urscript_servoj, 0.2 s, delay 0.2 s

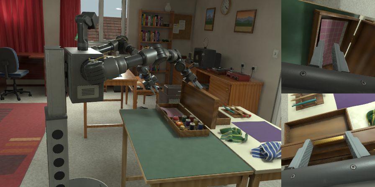R joints 106 -5 -124 44 -55 -5 -24, 825 -103 260, 71 -14 -69, -19 -98 0, 69. L joints 109 23 -120 104 -53 -18 68, 627 151 158, 52 -10 -85, 84 -16 52, 18. Torso joints 698. Base. Camera -201 -1452 642, 39 88 -27, 92 -39 5
servoj([1.8491, -0.0934, -2.1684, 0.7660, -0.9562, -0.0862, -0.4184]) # right
rq_move(94) # right
servoj([1.8959, 0.3943, -2.0922, 1.8208, -0.9210, -0.3195, 1.1943]) # left
rq_move(213) # left
set_torso([0.698])
set_base([0.000, 0.000, 0.0000])

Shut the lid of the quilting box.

servoj([1.8514, -0.0910, -2.1669, 0.7723, -0.9580, -0.0880, -0.4167]) # right
rq_move(117) # right
set_base([0.000, 0.000, 0.0005])
